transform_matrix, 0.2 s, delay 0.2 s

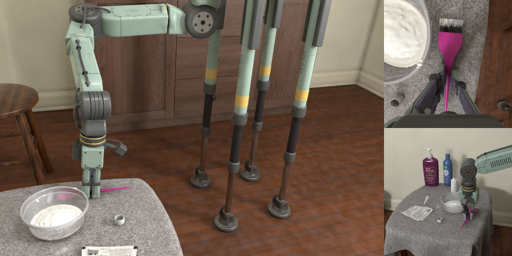R 631 339 417, 10 0 -99, -9 -100 -1, 12. Camera 668 1181 1036, -31 -83 -46, -94 32 5
matrix: 0.990 -0.094 0.103 0.631 -0.094 -0.996 -0.005 0.339 0.103 -0.005 -0.995 0.417; gripper: 0.012

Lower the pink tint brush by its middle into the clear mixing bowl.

matrix: 0.991 -0.094 0.093 0.639 -0.093 -0.996 -0.006 0.324 0.094 -0.002 -0.996 0.459; gripper: 0.008
